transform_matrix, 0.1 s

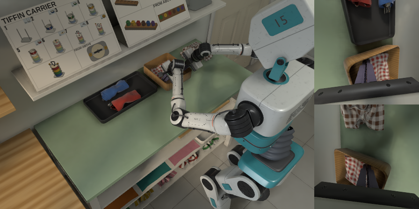R 661 -72 809, 52 17 -83, -85 1 -53, 5. L 661 57 808, 52 -14 -84, 85 -1 53, 4. Base. Camera -235 914 1942, 50 -45 -74, -66 -75 0
right matrix: 0.080 -0.848 0.524 0.661 -0.986 0.012 0.169 -0.072 -0.149 -0.530 -0.835 0.809; gripper: 0.005
left matrix: 0.086 0.848 0.523 0.661 0.990 -0.013 -0.142 0.057 -0.114 0.530 -0.840 0.808; gripper: 0.004
base: 0.000 0.000 0.000

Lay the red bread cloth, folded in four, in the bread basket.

right matrix: 0.080 -0.851 0.520 0.658 -0.986 0.011 0.169 -0.073 -0.149 -0.526 -0.838 0.804; gripper: 0.000
left matrix: 0.085 0.850 0.520 0.660 0.990 -0.012 -0.143 0.058 -0.115 0.526 -0.842 0.805; gripper: 0.001
